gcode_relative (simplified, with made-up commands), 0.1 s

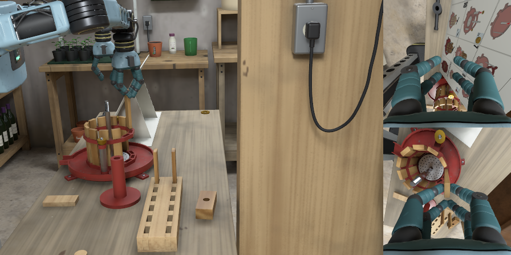R 431 11 243, 2 2 -100, 95 32 2, 4, tips 19 -10 130, 19 10 130, -19 6 131, -19 -4 131. L 362 339 231, 0 0 -100, 100 -1 0, 21, tips 18 19 131, 19 -18 131, -19 -19 131, -19 19 131. Base. Camera 387 -1365 596, 16 93 -33, 98 -18 -3

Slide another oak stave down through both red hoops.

T1 G91 G1 X-0.8 Y0.7 Z-3.2 A0.0 B0.0 C0.0 S0.0
T2 G91 G1 X0.0 Y0.0 Z0.0 A0.0 B0.0 C0.0 S21.8
